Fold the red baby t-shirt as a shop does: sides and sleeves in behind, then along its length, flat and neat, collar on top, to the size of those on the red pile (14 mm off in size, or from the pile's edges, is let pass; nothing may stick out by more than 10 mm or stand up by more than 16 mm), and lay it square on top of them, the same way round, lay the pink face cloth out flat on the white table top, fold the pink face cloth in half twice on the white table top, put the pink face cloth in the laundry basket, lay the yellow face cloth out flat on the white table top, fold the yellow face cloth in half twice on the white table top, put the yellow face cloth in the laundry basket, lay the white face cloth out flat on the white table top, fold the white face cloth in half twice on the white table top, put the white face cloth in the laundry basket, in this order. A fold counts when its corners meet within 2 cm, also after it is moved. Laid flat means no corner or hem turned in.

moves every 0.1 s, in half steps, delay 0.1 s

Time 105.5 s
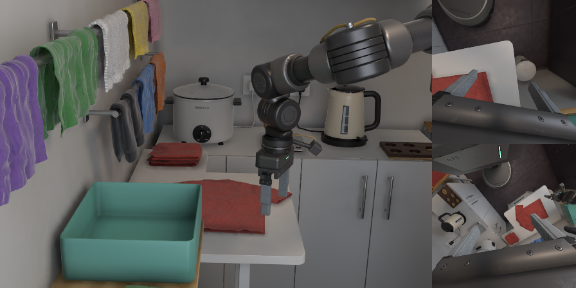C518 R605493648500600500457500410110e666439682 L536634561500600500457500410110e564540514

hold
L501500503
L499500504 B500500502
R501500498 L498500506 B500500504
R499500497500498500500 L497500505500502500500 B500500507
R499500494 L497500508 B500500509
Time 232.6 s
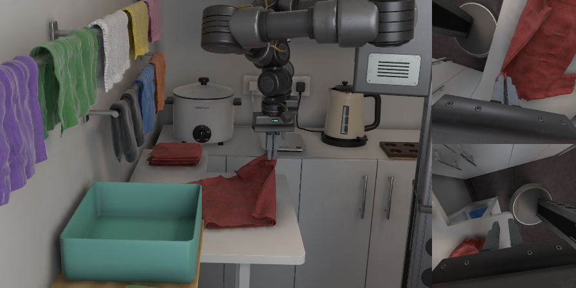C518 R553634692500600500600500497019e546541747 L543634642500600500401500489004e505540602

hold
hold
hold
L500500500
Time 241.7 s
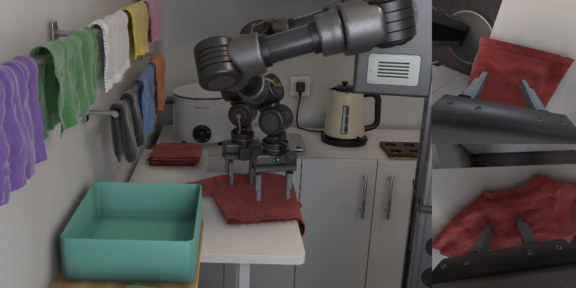C518 R522661662500600500599500516050e536559712 L540654614500600499401500483071e502556576

L492518490e503512482
L498504499502500501500e501502496
hold
hold
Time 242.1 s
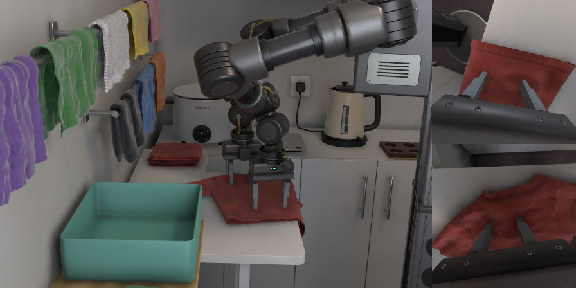C518 R522661662500600500599500516050e536559712 L539658612500600500401500483071e503558572

hold
hold
hold
hold
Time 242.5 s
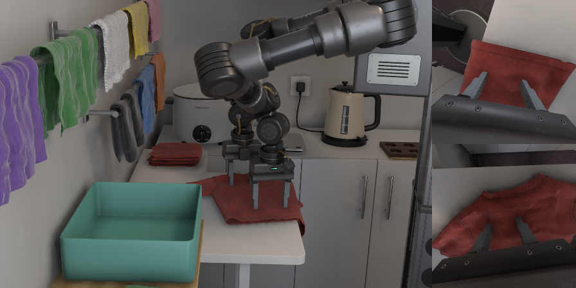C518 R522661662500600500599500517050e536559712 L539658612500600500401500483071e503558572

hold
hold
hold
L500504500
L500508500
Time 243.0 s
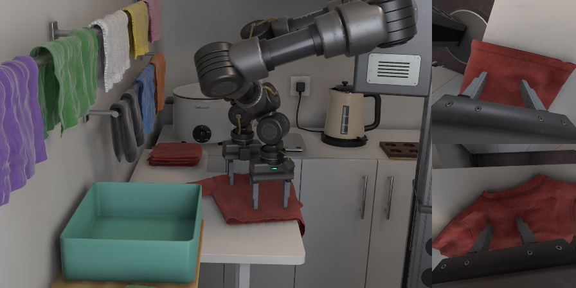C518 R522661662500600500599500517050e536559712 L539658612500600500401500483071e503558572

L500510500
L500508500
L499508502
L499508502
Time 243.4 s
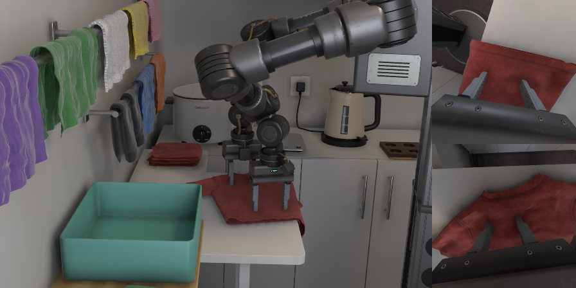C518 R522661662500600500599500516050e536559712 L539659612500600500401500483071e503560572

L502510501
L502508501
L500508500500500500497
R500500500 L500500500
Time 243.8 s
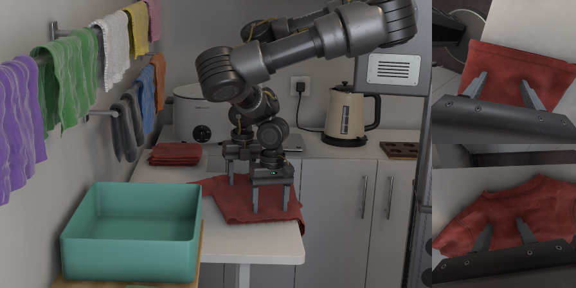C518 R522661662500600500599500516050e536559712 L539661612500600500401500483071e504561572

hold
hold
hold
hold
hold
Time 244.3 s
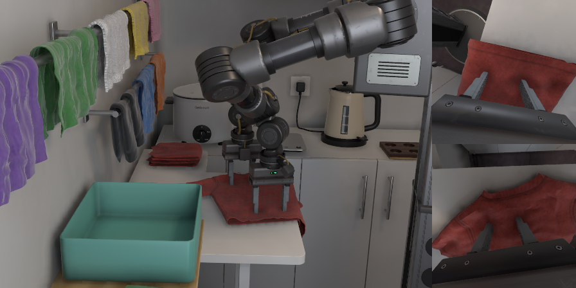C518 R522661662500600500599500517050e536559712 L539661612500600500401500483068e504561572

L500500500500500500503
L500502500
R500502500
L500502500500500500497
R500504500
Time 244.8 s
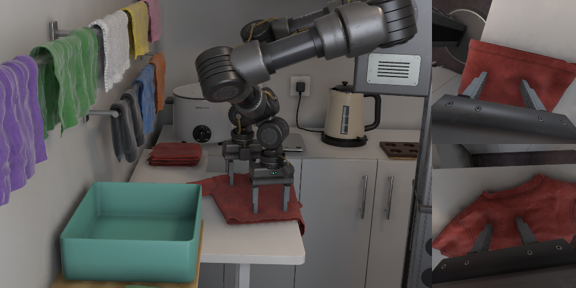C518 R522661662500600500599500516050e536559712 L539661612500600500401500483071e504561572

R496502499 L494502498500502500500
R491502496500502500500 L488502496
R486502495 L480502494500502500500
R483502493500504500500 L477502491500504500500
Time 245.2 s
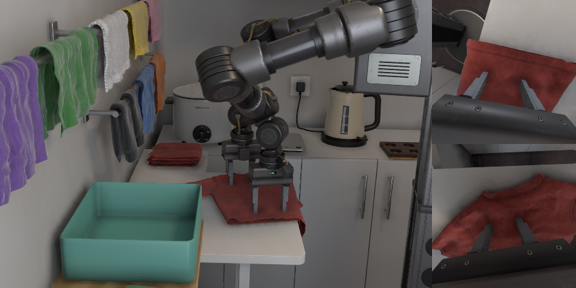C518 R522661662500600500599500516050e536559712 L538661612500600500401500484068e504561571

R480502494500504500500 L474502489
R480502494500504500500 L472502491500504500503
R480502494500504500500 L470502491500504500500
R479502492500504500500 L468502490500504500500
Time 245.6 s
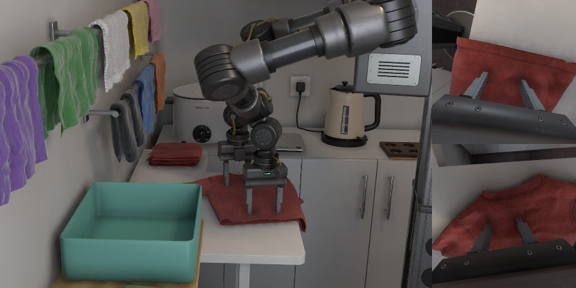C518 R518661661500600500599500514050e536559710 L534661610500600500401500486068e503559568

R475502490499504502500 L466502489500504500500
R475502490499504502500 L466502489500504500497
R475502490500506500500 L466502489500504500500
R475502490500506500500 L465502488500504500500
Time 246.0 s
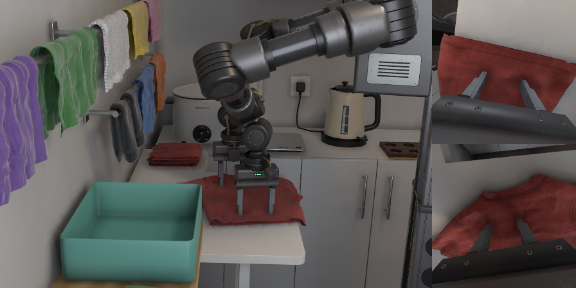C518 R514661659500600499599500511050e535559707 L528661609500600500401500489068e503557564

R474502489500506500500 L465502488500506500500
R474502489 L463502487500506500500
R472502491500504500500 L462502488500506500500
R474502492499506502500 L464502489500504500503
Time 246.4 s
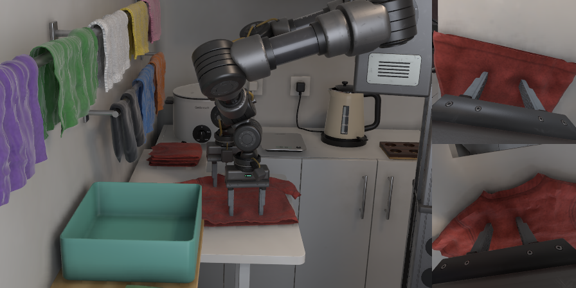C518 R510661657500600500600500507050e535560703 L522661606500600500400500493068e502555560

R475502490 L465502488500504500500
R475502490500506500500 L465502488500504500500
R475502490 L465502488500506500497
R475502490500504500500 L465502488
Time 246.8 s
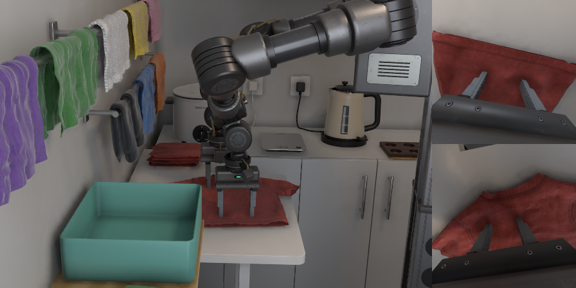C518 R505661656500600499600500504050e535560699 L515661604501600500400501496071e502554557

R477502491500504500500 L466502489499504502500
R477502491502506501500 L468502490499504502500
R479502492 L470502491500504500500
R480502494499504502500 L471502489500504500500
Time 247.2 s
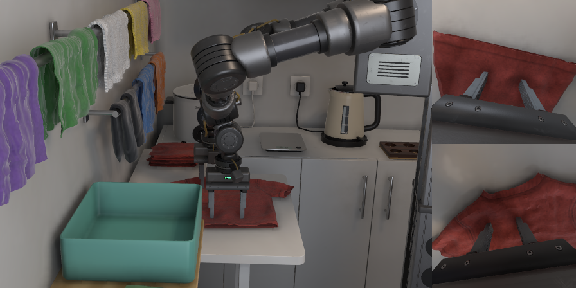C518 R501661654500600500600500501050e535560693 L509661602500600500400500499068e502552555

R482502495499504502500 L474502492500504500500
R483502493500504500500 L476502493500504500503
R486502493 L477502494
R487502494500502500500 L480502494500502500500
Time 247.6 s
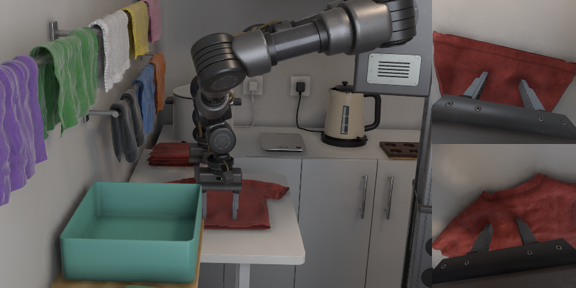C518 R497661653500600500600500498050e535560689 L505661601500600500400500502068e502551554

L489502495500502500497
hold
hold
hold
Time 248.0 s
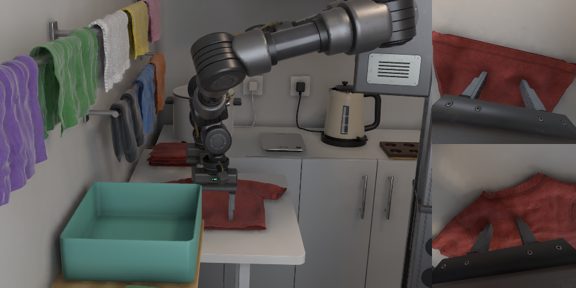C518 R496661652500600500600500497050e535560687 L502661600500600500400500503069e502551553

L498502499
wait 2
R499488502 L498488499500500500503
R499474502 L498472499
R497462501 L498462499
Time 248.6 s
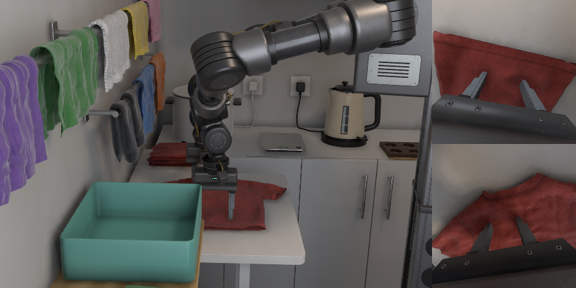C518 R495659652500600500600500497050e535560687 L502660600500600500400500503071e502551553

R506462499500500500497 L503462499500500500493
R537472496 L520474492
R572486494500502500493 L539486483500500500486
R595494493 L552494478
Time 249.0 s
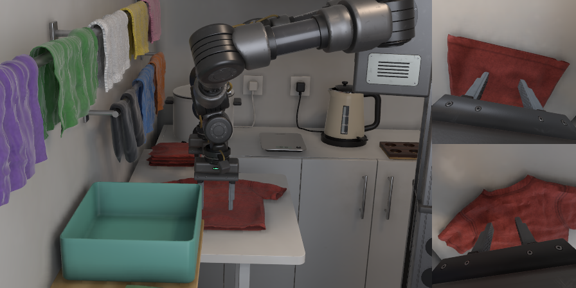C518 R499653651499600500600501497043e533556692 L504653599500600500400500503058e501546551

R598496492500500500497 L554494479500500500493e504498481
R599496491 L554494479e503498485
R597496490499500497497e504506522 L552494478500500500494
R597494490e498490510 L553496476
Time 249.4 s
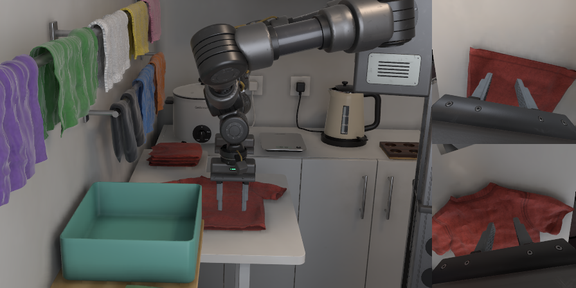C518 R518652650499600500600501497037e534558702 L514652594500600500400500503044e502546547

R597494490501500498496e497490501 L550496477500500500493
R599496491e498496496 L552496475
R597496490500500500497e497496486 L550494477500500500493
R598496492e496494478 L552494478
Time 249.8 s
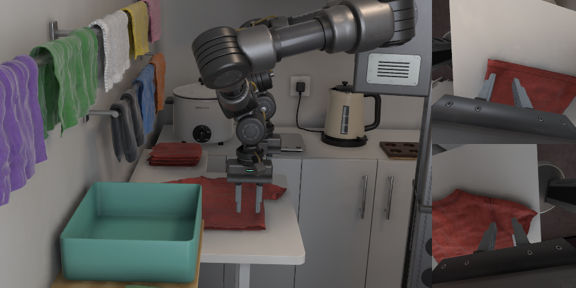C518 R537651648499600500600501496030e534557703 L524651590500600500400500503030e503547543

R592494491 L550494481e508516489
R562496495499500497500 L534498487e507516490
Le503508495
L500500500
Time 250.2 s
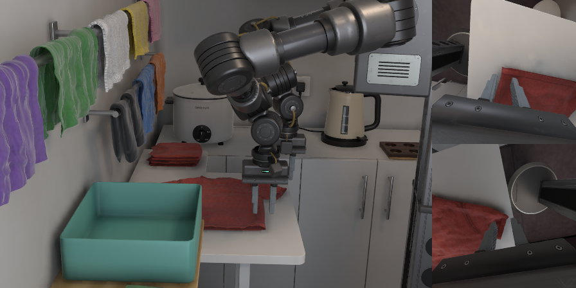C518 R552650646499600499600501496030e534557699 L532650586500600500400500503030e505550541

hold
hold
hold
hold
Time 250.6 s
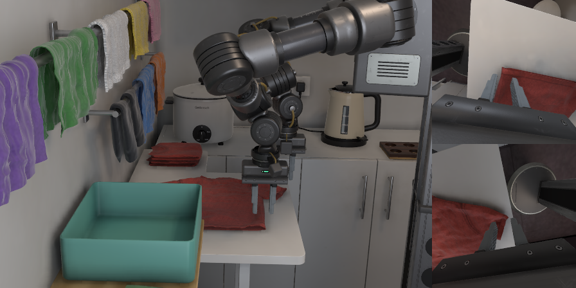C518 R552651647500600499600500496030e534557699 L532650587500600500400500503030e505550541

R502500501 L501500503 B500500502
R501500503 L499500504 B500500505
R501500506500502500500 L498500506500502500500 B500500509
R501500506 L495500507 B500500512
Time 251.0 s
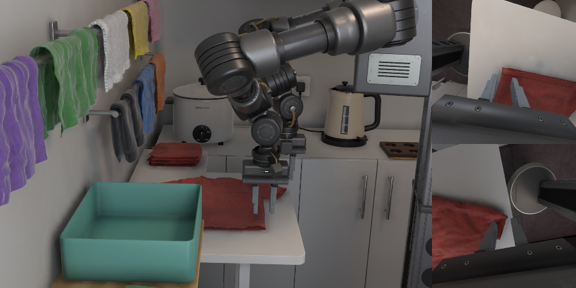C518 R552651646500600499600500497030e534557699 L532650586500600500400500502030e505550541

R503500507500504500500 L496500509500504500500 B500500515
R505500511500504500500 L494500513500504500500 B500500518
R505500513500506500500 L493500517500506500500 B500500520
R505500518500506500500 L491500520500506500500 B500500521
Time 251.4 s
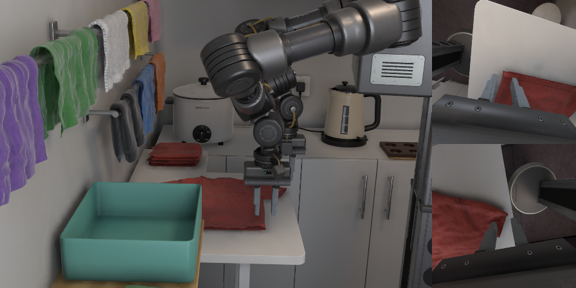C518 R552651645500600499600500499030e531558697 L533650584500600500400500500030e508550537

R505500521500508500500 L490500525500508500500 B500500522
R506500523500508500500 L489500526500508500500 B500500523
R507500522500508500500 L488498528500508500500 B500500523
R506500523500508500500 L488498528500508500500 B500500522
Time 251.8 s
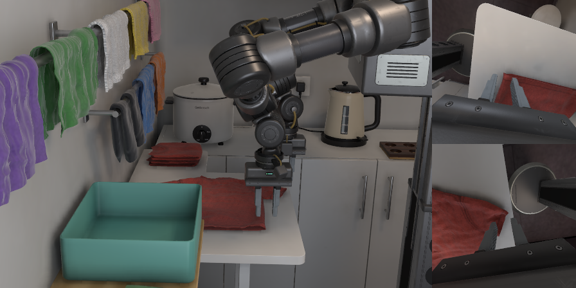C518 R551651644500600499600500501030e527558694 L534651583500600500400500499030e512550534

R506500523500510500500 L487500530500510500500 B500500521
R506500523500510500500 L487500530500510500500 B500500520
R506500523500508500500 L488500528500508500500 B500500518
R505500521500508500500 L489500526499508502500 B500500515
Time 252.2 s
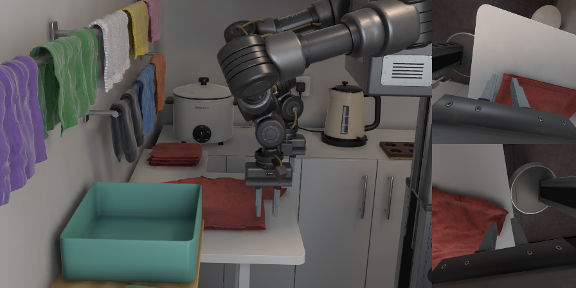C518 R551651644500600499600500500030e522558692 L534650583500600500400500499030e516549533

R506500519500508500500 L490500525499506502500 B500500511
R505500518 L491500523500506500500 B500500508
R504500515501504498500 L493500517500506500500 B500500505
R503500509500504500500 L494500513
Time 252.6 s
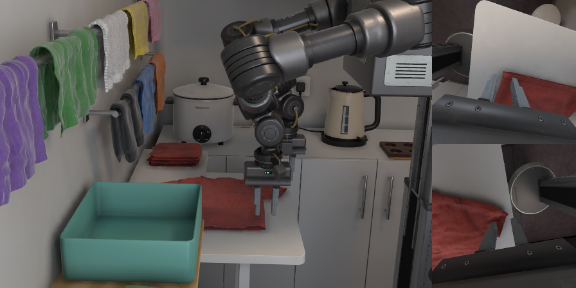C518 R552651645500600499600500499030e520559692 L533650584500600500400500500030e518550534

R503500507500504500500 L496500509500504500500
R503500507 L497498508
L498498506
hold
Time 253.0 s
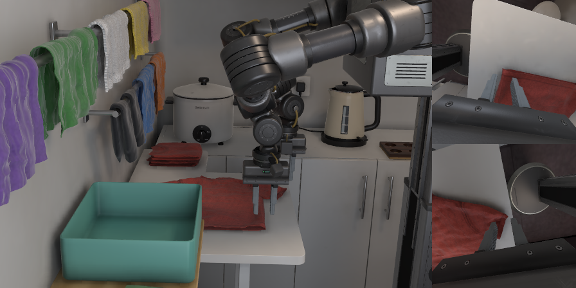C518 R552651646500600499600500497030e520559693 L532650586500600500400500502030e518550536

hold
R500500500
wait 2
R503510499 L502510501
R503520499 L502522501
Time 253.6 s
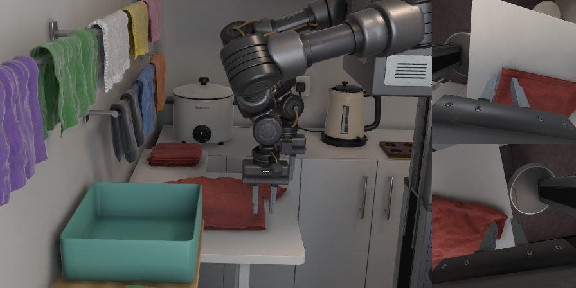C518 R552651646500600499600500497030e520559693 L532650586500600500400500503030e518549536

R504526498 L503528499
R501526498 L502528501
R501526498 L502526501
R500524500 L502524501
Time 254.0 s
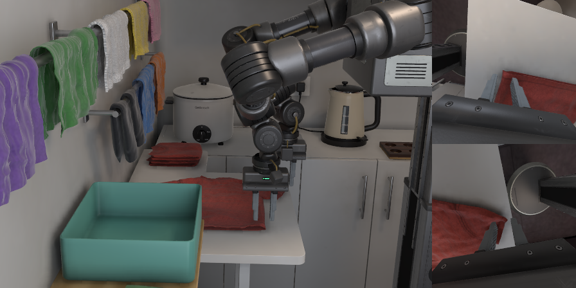C518 R553656646500600500600500497030e521563693 L533656586500600500400500503030e518553536

R500516500 L500514500500502500500
L500508500
hold
hold
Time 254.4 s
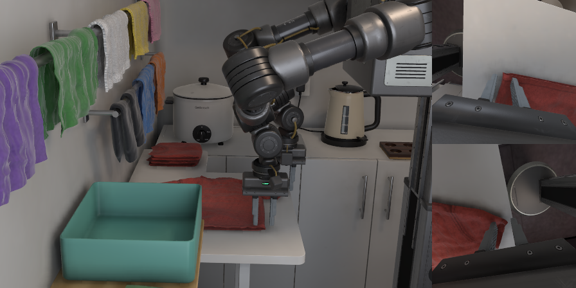C518 R552658646500600499600500497030e522565694 L533658586500600500400500503030e519556536

hold
R502500501
R502504501 L500502500
R500506500 L500506500
R500508500 L500508500
R500508500 L500508500
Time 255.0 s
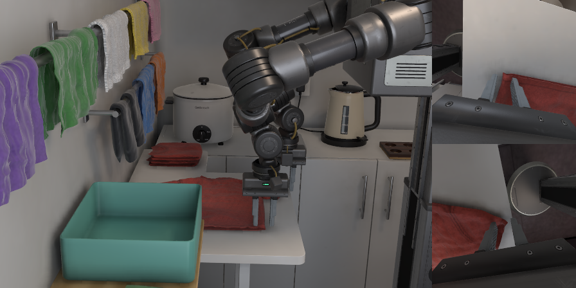C518 R553659646500600499600500497030e523566694 L533659586500600500400500503030e519556536

R500508500 L500508500
R500506500 L500508500
R501506498 L500506500
R501508498 L502506501
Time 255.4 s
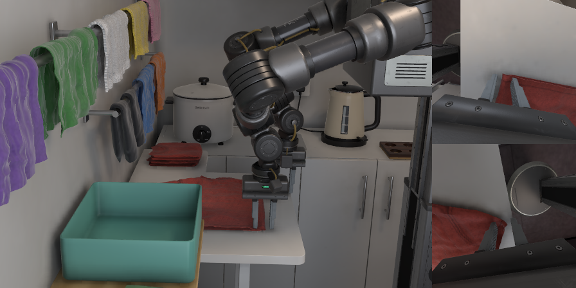C518 R553660646500600500600500497030e523567694 L533661586500600500400500503030e520558536

R501508498 L502508501
R500500500 L500500500
hold
hold
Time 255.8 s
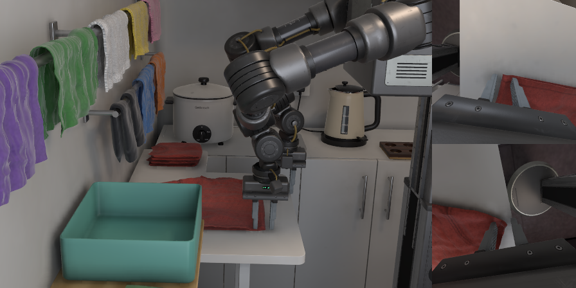C518 R553661646499600500600501497030e523567694 L533661586499600500400499503030e520558537

hold
hold
hold
hold
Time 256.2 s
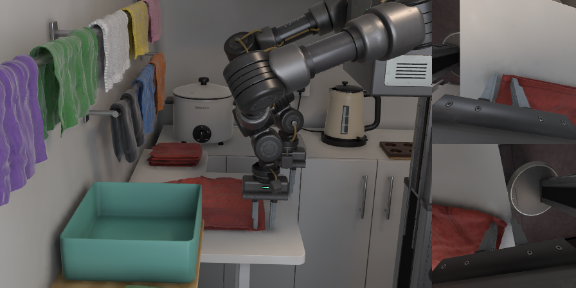C518 R553661646500600499600500497030e523567694 L533661586500600500400500503030e520558537

R500502500 L500502500
R500504500 L500504500
hold
hold
R500504500 L500504500
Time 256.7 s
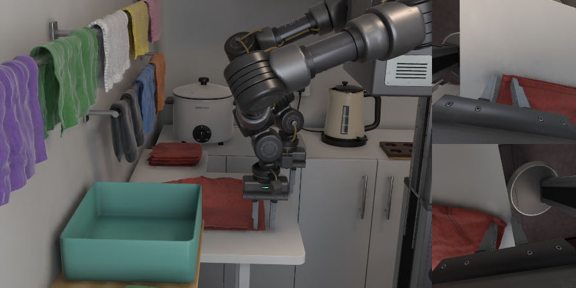C518 R553661646500600499600500497030e523567694 L533661586499600500400499503030e520558537

R500504500501500498496 L500506500501500498496
hold
hold
L503504499
R503506499500500500495 L503504499498500499495
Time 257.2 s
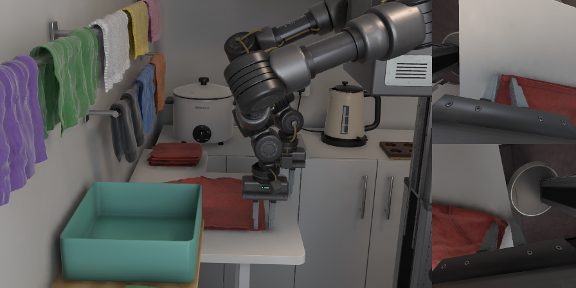C518 R552661646500600500600500497026e523567694 L532661586499600500400499503026e520558536

hold
R503504499500500500495 L503504499501500498495
L503504499501500498500
L503506499
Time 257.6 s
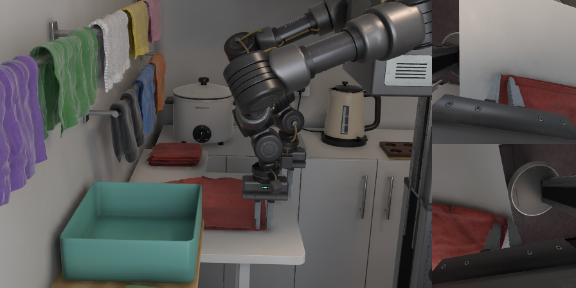C518 R552661646499600500600501497016e523567693 L532661586499600500400499503016e520558536

R502504501499500497500
R502504501499500497495 L503504499501500498495
hold
hold
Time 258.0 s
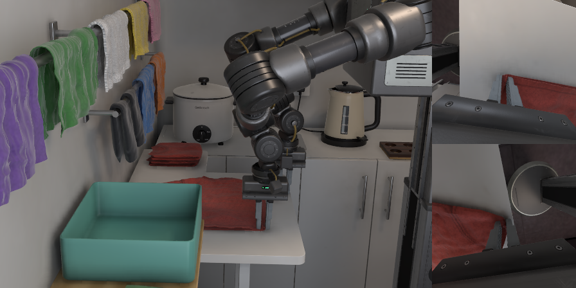C518 R552661646499600500600501497012e523567694 L532661586499600500400499503012e520558536

L503504499498500499500
R503504499501500498494 L503506499498500499494
R503504499500500500494 L503504499498500499494
L501504498
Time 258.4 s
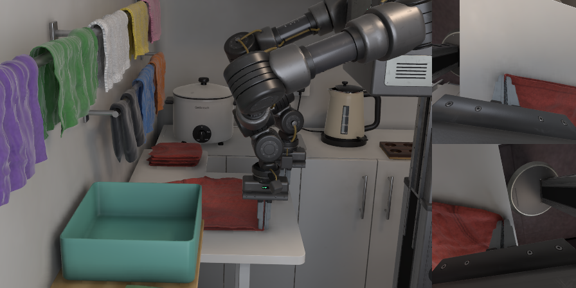C518 R553661646500600500600500497003e523567694 L533661587499600500400499503003e520558536

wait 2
L501506498
R500506500
hold
R502504501 L500504500
hold
L501506498
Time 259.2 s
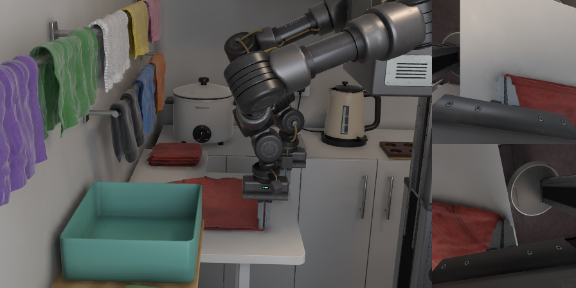C518 R553661646499600500600501497003e523567694 L533661587500600500400500503003e520558536

hold
L501504498
R500506500
hold
L500506500
R500504500
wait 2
L501504498
hold
